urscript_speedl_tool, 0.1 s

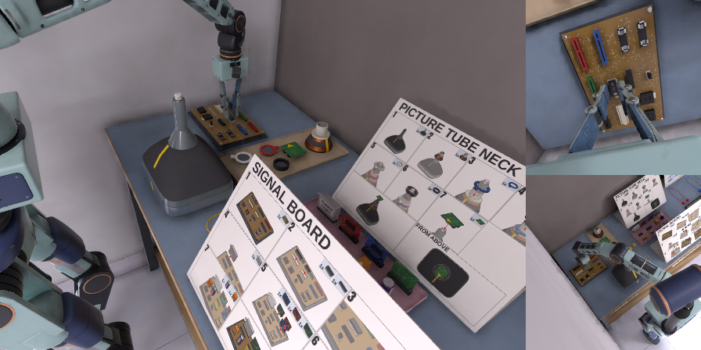R -72 568 1001, 1 100 0, -86 0 -52, 21. Base. Camera 624, 4 64 76, 100 -6 0

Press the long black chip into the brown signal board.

speedl(in_tool([0.172, 0.010, -0.120, 0.00, 0.05, 0.00]), a=5)
rq_move(216)
set_base([0.000, 0.000, 0.00])
